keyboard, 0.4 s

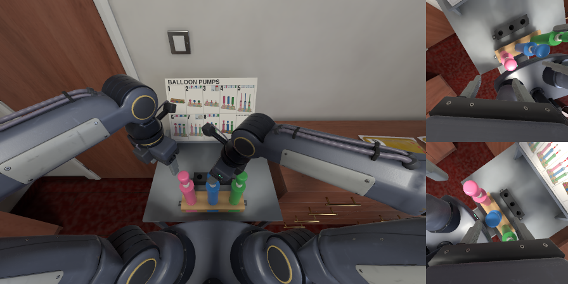R 13 428 231, -30 94 17, 49 0 87, 70. L -142 381 224, 0 100 0, 87 0 -49, 70. Base. Camera 744, 0 78 63, 100 0 0

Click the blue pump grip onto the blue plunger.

R> d65 r30 w54
